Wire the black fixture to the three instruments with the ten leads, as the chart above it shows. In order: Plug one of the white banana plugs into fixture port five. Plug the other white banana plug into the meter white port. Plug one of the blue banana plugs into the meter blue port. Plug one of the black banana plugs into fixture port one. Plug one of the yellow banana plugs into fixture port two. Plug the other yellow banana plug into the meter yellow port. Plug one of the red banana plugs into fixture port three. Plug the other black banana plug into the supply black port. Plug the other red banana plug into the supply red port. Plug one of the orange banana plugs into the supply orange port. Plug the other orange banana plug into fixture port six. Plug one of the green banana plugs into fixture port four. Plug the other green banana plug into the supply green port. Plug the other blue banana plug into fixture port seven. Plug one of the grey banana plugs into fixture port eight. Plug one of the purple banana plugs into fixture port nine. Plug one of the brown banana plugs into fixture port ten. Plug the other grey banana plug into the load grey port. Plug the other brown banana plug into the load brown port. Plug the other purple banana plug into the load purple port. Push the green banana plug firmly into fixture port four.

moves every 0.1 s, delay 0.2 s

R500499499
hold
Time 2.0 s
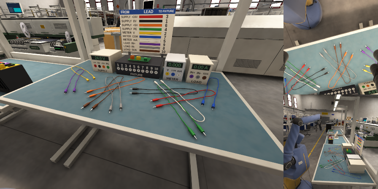C534 R433467326500600500418500557152t500408677i515590678m485590678e526427250 E535534

hold
hold
R499499498
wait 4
Rt500501500i500499500m500499500
Rt500509500i500491500m500491500
R499498499t500512500i500488500m500488500
Rt500511499i500489499m500489499
R500498499t500508499i500490499m500490499
Rt500507500i500489500m500489500
Rt500506500i500488500m500488500
Rt500506500i500488500m500488500
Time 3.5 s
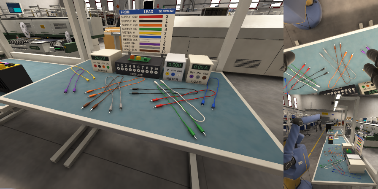C534 R433467326500600500418500557128t500423676i515574678m485574678e526427250 E535534

Rt500507500i500488500m500488500
R499499498t500508500i500488500m500488500
Rt500508500i500488500m500488500
R499499498t500509500i500488498m500488498
Rt500509500i500488493m500488493
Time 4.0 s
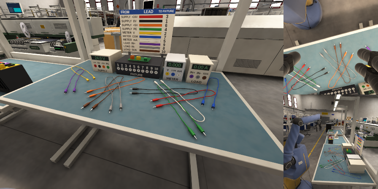C534 R433467326500600500418500557096t500435677i515554678m485554678e526427250 E535534

Rt500510500i500488487m500488487
Rt500510500i500487485m500487485
Rt500510498i500489489m500489489
R499497498t500512490i500490494m500490494
R499494498t500512485i500491498m500491498e500496500
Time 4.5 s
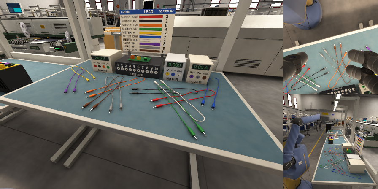C534 R433467326500600500418500557064t500448677i515535663m485535663e526427250 E535534

R500491499t500511485i500494500m500494500e500491499
R500487499t500510491i500495500m500495500e500486499
R500483499t500508496i500496500m500496500e500483500
R499480499t500507499e500480501
R499476499t500506500e501479502
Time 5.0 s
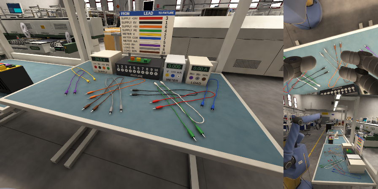C534 R433466326500600500418500557033t500468659i515523660m485523660e526427250 E535534

R500473499t500506500e501479503
R500473498t500503499i500499499m500499499e502479503
R500476498t500505497i500496498m500496498e501479501
R499479498t500502500i500500501m500500501e500479500
R499479499t500502500i500498500m500498500e500479500
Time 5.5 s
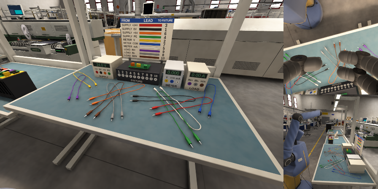C534 R433465326500600500418500557024t500475658i515521660m485521660e527426251 E535534

R499478499t500505499i500496499m500496499e500479501
R499477499t500500501i500501500m500501500e500479501
R500479498e500479500
R500478498e500479500
R499478498e500479500
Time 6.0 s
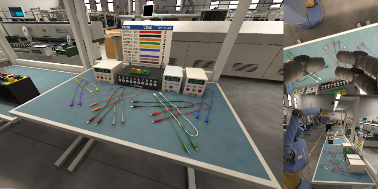C534 R433465326500600500418500557019t500478658i515520659m485520659e527427251 E535534

R499477499e500479501
R499478499e500479501
R500479499e500479500
R500479498e500479500
R500478498e500479500
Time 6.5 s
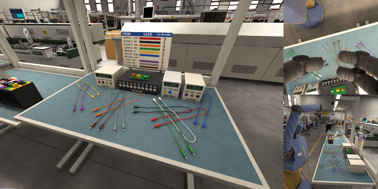C534 R433465326500600500418500557021t500477659i515521660m485521660e527426251 E535534

R499479499e500479500
R499479499e500480501
R499479499e500480501
R500478498e500480501
R500478498e501479501
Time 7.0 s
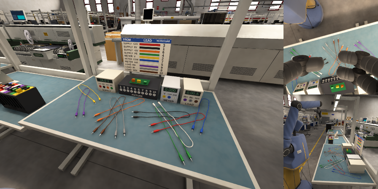C534 R433465326500600500418500557021t500477659i515521660m485521660e527426251 E535534

R500478498e500479500
R499479499e500479500
R499478498e500479501
R499478499e500479501
R499479499e500479500
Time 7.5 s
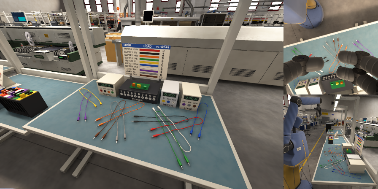C534 R433465326500600500418500557021t500477659i515521660m485521660e527427251 E535534

R499479498e500479500
R500478498e500479500
R500478498e500479500
R500481498e500479499
R499485499e498479497
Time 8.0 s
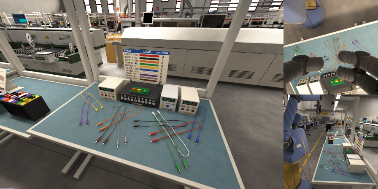C534 R433465326500600500418500557021t500477659i515521660m485521660e527426250 E535534

R499490499e499485498
R499494498e500493500
R500497498
hold
hold
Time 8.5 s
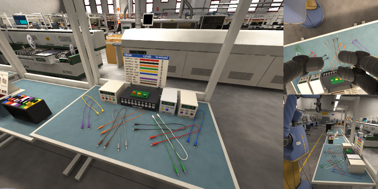C534 R433467326500600500418500557021t500477659i515521660m485521660e526426249 E535534

hold
hold
B499503501
B496510502
B493518504
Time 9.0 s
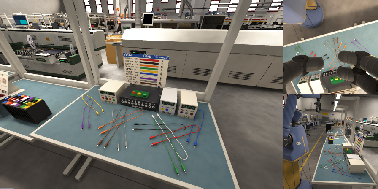C534 R433466326500600500418500557021t500477659i515521660m485521660e526427250 E535534

B489527506
B486535508
B483542509
B481548511
B479554512
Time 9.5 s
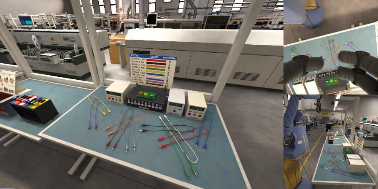C534 R432467326500600500418500557021t500477659i515521660m485521660e528427249 E535534

B477558513
B475561514
B474564515
B474566515
B474565515
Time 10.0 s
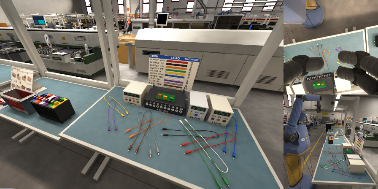C534 R433466325500600500418500557021t500477659i515521660m485521660e526426249 E535534

B474564515
B475562514
B476560513
B478556513
B480550512
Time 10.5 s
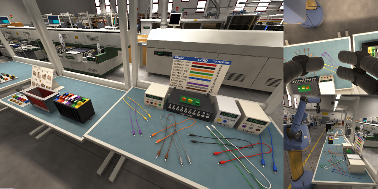C534 R433467326500600500418500557021t500477659i515521660m485521660e527427249 E535534

B482543510
B485536508
B489529506
B492521505
B495513503
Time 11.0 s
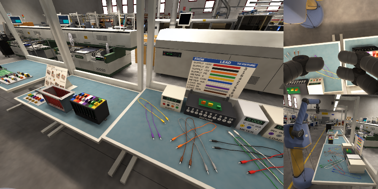C534 R433466326500600500418500557021t500477659i515521660m485521660e528426249 E535534

hold
R501499498
hold
hold
hold
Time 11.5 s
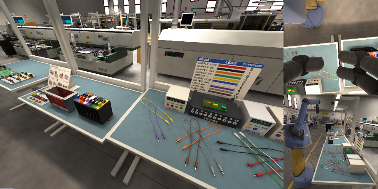C534 R433466326500600500418500557021t500477659i515521660m485521660e526426250 E535534

hold
hold
hold
hold
E489503
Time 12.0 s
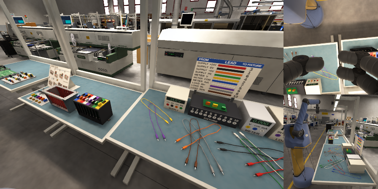C534 R433467326500600500418500557021t500477659i515521660m485521660e526427250 E535534

E464510
E429520
E397530
E375536
E368538
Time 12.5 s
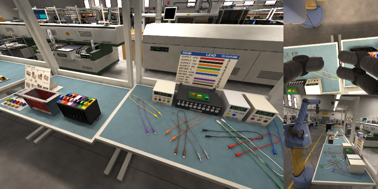C539 R407465303500600500405500530021t500477659i515521660m485521660e520425258 E517539

E378535
E403528
E439517
hold
hold
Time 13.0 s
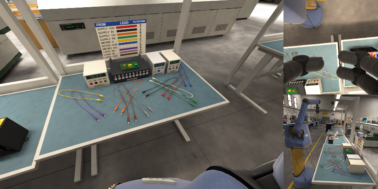C547 R384462248500600500403500477021t500477659i515521660m485521660e503422267 E486548

hold
hold
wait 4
R501500499499502500500
R501501500499504500500
R501501502498507500500
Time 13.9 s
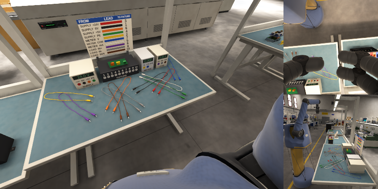C548 R384462245500600500403500475021t500477659i515521660m485521660e502422268 E485548

R502501502497509500500
R502502504496511500500
R502503505495514500500
R502503506494516499500
R502504508494518499500
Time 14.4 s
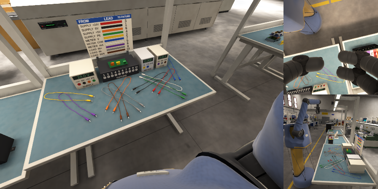C548 R384464248500600492400499497021t500477659i515521660m485521660e505422271 E485548

R501505509494521499500
R501506510493523498500
R501507512492525498500
R501508515492527497500
R501509517491529496500
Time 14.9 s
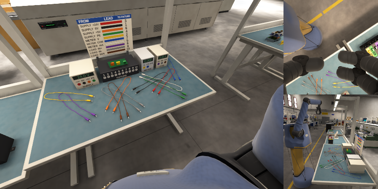C548 R384467253498598481406504533021t500477659i515521660m485521660e510421280 E485548

R500511519491530496500
R500513521491532495500
R500514522491534494500
R500516525490535493500
R501518528490536492500e515505527
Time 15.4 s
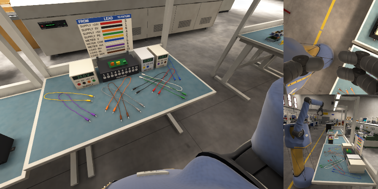C548 R384475265491593466445524580021t500477659i515521660m485521660e518423293 E485548

R501521530490538491500e516505526
R502523532490539490500e518506526
R503526534489539489500e518507528
R504529537489540489500e519509529
R506532538490540488500
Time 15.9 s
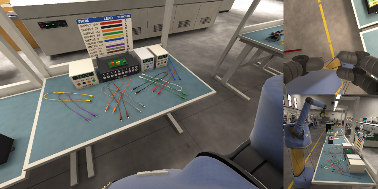C548 R384486281481588457508545589021t500477659i515521660m485521660e527426308 E485548

R509535539490540487500
R511537540490540486500
R514540541491540485500
R516543541491541485500
R519545540491540486500
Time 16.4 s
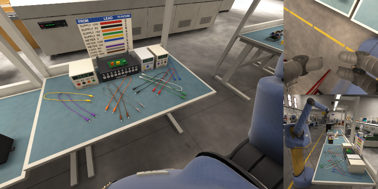C548 R390507305470586458579547540021t500477659i515521660m485521660e537432323 E485548

R523547539492539485500
R527548538493539485500
R529548536493538485500
R532549534494537485500e519517524
R534549533495536485500e518518523
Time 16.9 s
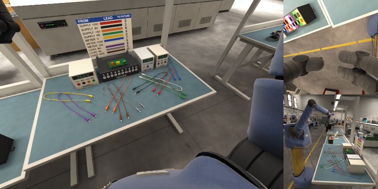C548 R402531325466588466593527475021t500477659i515521660m485521660e549441337 E485548

R537549530496535485500e518517521
R539548527496534486500e517517519
R540545524497533487500e517516517
R542544522498531487500e516517516
R542542520499529487500e514517515
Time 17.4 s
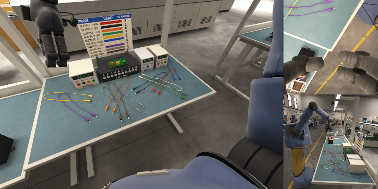C548 R423558342470593478561501421021t500477659i515521660m485521660e560451349 E485548

R542539518500528488500e514517514
R541536515500526489500e513515513
R541533512501524489500e512515513
R539530510501522490500e511515511
R537528509502521491500e511515510
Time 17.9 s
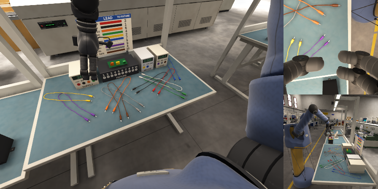C548 R446579352481598489514491401021t500477659i515521660m485521660e569460357 E485548

R535525507502519491500e510513509
R532521506502517492500e509512508
R529519504502515493500e508512508
R526516503502513494500e508511507
R524513503502511495500e507509505
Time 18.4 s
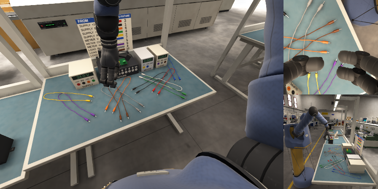C548 R467593358493600496476494403021t500477659i515521660m485521660e575467361 E485548

R520511502502510495500e506508505
R516509501502508496500e504508505
R512507500502506497500e503506504
R509504500501504498500e503504502
R505502499501502498500e502503502
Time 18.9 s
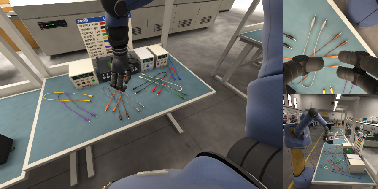C548 R476599359498600499461499408021t500477659i515521660m485521660e578471364 E485548

hold
hold
hold
hold
hold
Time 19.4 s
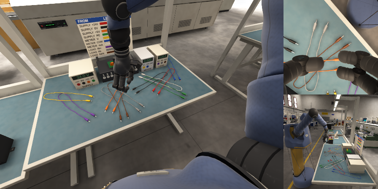C548 R477600359500600500460500408021t500477659i515521660m485521660e578471364 E485548

R498498499
hold
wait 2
R500499506
R503500515
R506503527
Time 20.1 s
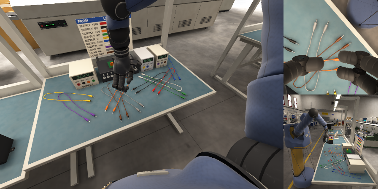C548 R477600360500600500460500408021t500477659i515521660m485521660e578471364 E485548

R508507537501500500500e511510505
R509512545502501500500e509512506
R510516546503501500500e507514508
R511520546503500500500e505517510
R510522546504500500500e503518511
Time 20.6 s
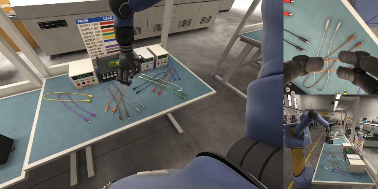C548 R481604378500600501459501409021t500477659i515521660m485521660e582477367 E485548

R510524545504500500500e502519511
R510524545504500500500e501519511
R510525545504501500500e501523512
R509524545505501500500e506536517
R510525544
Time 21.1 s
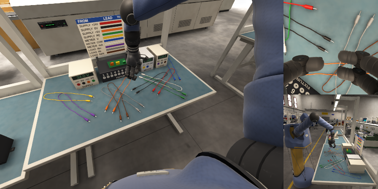C548 R487617404500600505459505409021t500477659i515521660m485521660e583486372 E485548

R511525545504500500500
R510524545505500500500
R509524544
R509526543504500500500e500536514
R509528541e501538514
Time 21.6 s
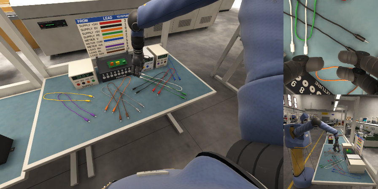C548 R493630428500599511458510410021t500477659i515521660m485521660e583501379 E485548

R507529533503501500500
R504527523
R501521511503500500500
R500514503
R500507500
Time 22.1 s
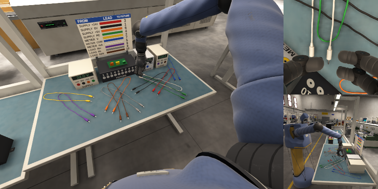C548 R497647446500599514458513410021t500477659i515521660m485521660e582515383 E485548

hold
hold
hold
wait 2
R499500498
R499503498500501500500
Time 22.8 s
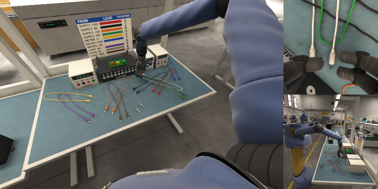C548 R497649447500599515458514410021t500477659i515521660m485521660e582516384 E485548

R499505499
R499504500500501500500
R499504499
R500504498500501500500
R500504498
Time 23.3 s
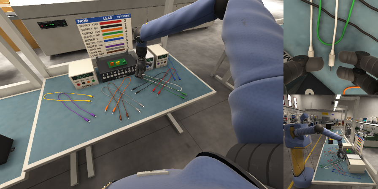C548 R497652447500599515457514411021t500477659i515521660m485521660e582518385 E485548

R500504499
R499505499500501500500
R499505499
R499504499
R500504499e497502501
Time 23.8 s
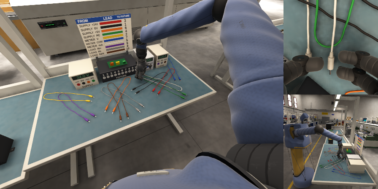C548 R497655447500599515455513412021t500477659i515521660m485521660e581520385 E485548

R500504498e497502501
R499503498e497506502
R499504499
R499504499
R499504499
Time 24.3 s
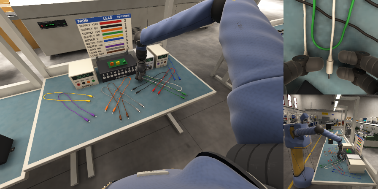C548 R497658447500599515455513412021t500477659i515521660m485521660e580521386 E485548

R499504499
R499505499
R500498499i500501501
R500497499
Ri500502502
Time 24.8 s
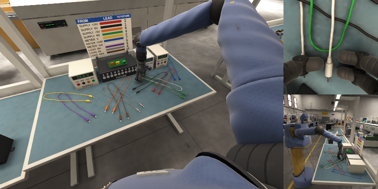C548 R497659447500599515455513412021t500477659i515521659m485521660e580522386 E485548

Ri500501501
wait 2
R498498499t500505500i500496501m500496501
hold
R498498499t500505500i500495500m500495500
R499498499t500504500i500495500m500494500
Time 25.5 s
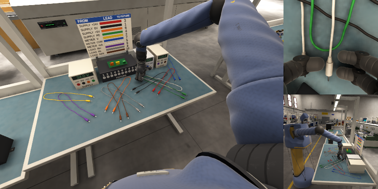C548 R497659447500599515455513412016t500481659i515518660m485519661e580522386 E485548

Ri500495500m500494500
Rt500503500i500495500m500495500
Rt500504500i500495500m500494500
Rt500499500i500495500m500499500
Rt500500499i500499500m500498499
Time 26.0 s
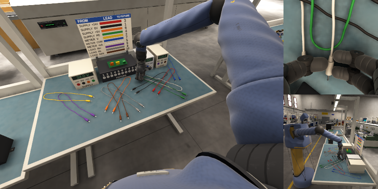C548 R497659447500599515455513412005t500485659i515511660m485512661e580522386 E485548

Rt500508495i500494497m500492496
Rt500507496i500496497m500494497
Rt500507497
R499497499t500507496
R499491499t500508496m500493496
